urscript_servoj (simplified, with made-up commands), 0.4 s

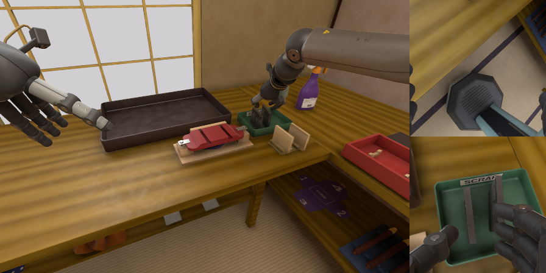R joints -53 137 48 76 -55 2 -144, 759 -429 129, 59 -16 -79, -10 -99 12, 37, tips 0 -29 145, 23 25 146, 0 25 147, -23 25 146. L joints 152 43 -116 107 -60 53 -134, 472 118 289, 9 -45 -89, -58 -75 33, 126, tips 0 76 145, 23 -74 147, 0 -74 147, -23 -74 147. Torso joints 578. Base. Camera 140 -22 471, 79 -21 -58, -26 -97 0
right: servoj([-0.9197, 2.3920, 0.8432, 1.3254, -0.9523, 0.0357, -2.5099])
right: rq_move(180)
right: set_thumb([0.000, -0.029, 0.145])
right: set_index([0.023, 0.025, 0.146])
right: set_middle([0.000, 0.025, 0.147])
right: set_ring([-0.023, 0.025, 0.146])
left: servoj([2.6524, 0.7482, -2.0217, 1.8606, -1.0443, 0.9207, -2.3321])
left: rq_move(0)
left: set_thumb([0.000, 0.076, 0.145])
left: set_index([0.023, -0.074, 0.147])
left: set_middle([0.000, -0.074, 0.147])
left: set_ring([-0.023, -0.074, 0.147])
set_torso([0.578])
set_base([0.000, 0.000, 0.0000])

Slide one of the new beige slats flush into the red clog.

right: servoj([-0.7443, 2.0805, 0.8307, 1.6208, -0.9763, 0.0344, -2.6641])
right: rq_move(183)
right: set_thumb([0.000, -0.028, 0.145])
right: set_index([0.023, 0.026, 0.146])
right: set_middle([0.000, 0.026, 0.146])
left: servoj([2.6501, 0.7490, -2.0225, 1.8617, -1.0430, 0.9181, -2.3325])
set_torso([0.579])
